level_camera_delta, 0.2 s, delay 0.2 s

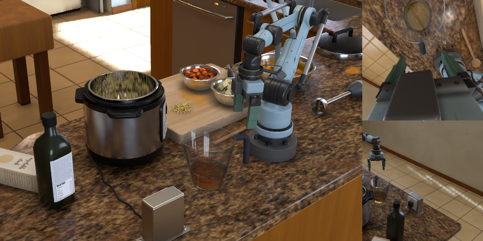R 193 806 1516, -5 100 -1, -27 0 96, 94. Camera 1017, 1 48 88, 100 -2 0

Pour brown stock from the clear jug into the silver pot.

R500496500500500500500
